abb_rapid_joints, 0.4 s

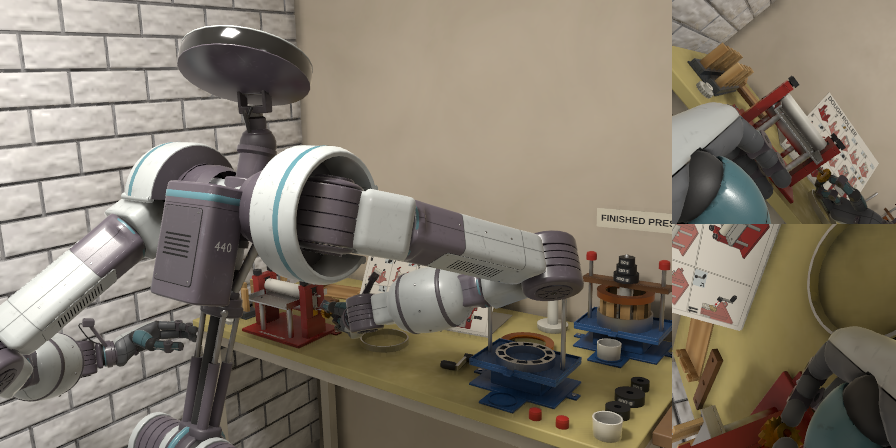R joints 89 32 -117 126 -16 -43 -139, 473 187 84, 8 100 1, 65 -5 -76, 4, tips 24 40 133, 27 74 135, 9 56 79. L joints -47 1 44 122 140 -65 -24, 135 369 82, 46 -89 -4, -89 -46 -3, 60, tips 21 -18 153, 30 -98 155, 6 -98 155. Torso joints 514. Base. Camera -765 -930 675, 74 64 -20, 65 -76 -5
T_ROB_R: MoveAbsJ [89.0,31.6,-116.9,126.4,-15.7,-42.7,-139.4], vmax, fine, tool0;
T_ROB_R: g_MoveTo 3.9;
T_ROB_R: Set_thumb [24.3,40.4,133.1];
T_ROB_R: Set_index [26.8,73.6,135.4];
T_ROB_R: Set_middle [8.7,55.8,79.2];
T_ROB_L: MoveAbsJ [-46.8,1.1,43.6,121.7,140.4,-64.7,-24.0], vmax, fine, tool0;
T_ROB_L: g_MoveTo 59.8;
T_ROB_L: Set_thumb [21.5,-17.9,153.4];
T_ROB_L: Set_index [29.7,-98.3,154.8];
T_ROB_L: Set_middle [5.9,-98.0,154.5];
Set_torso [514.4];
Set_base [0.0,0.0,0.0];

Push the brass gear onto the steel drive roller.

T_ROB_R: MoveAbsJ [88.9,30.4,-116.6,125.9,-15.3,-43.4,-139.3], vmax, fine, tool0;
T_ROB_R: g_MoveTo 0.0;
T_ROB_R: Set_thumb [25.3,45.9,130.4];
T_ROB_R: Set_index [27.6,68.3,132.3];
T_ROB_L: Set_thumb [21.5,-18.2,153.4];
T_ROB_L: Set_index [29.7,-98.5,154.8];
T_ROB_L: Set_middle [5.9,-97.9,154.5];
Set_base [0.0,0.1,0.0];
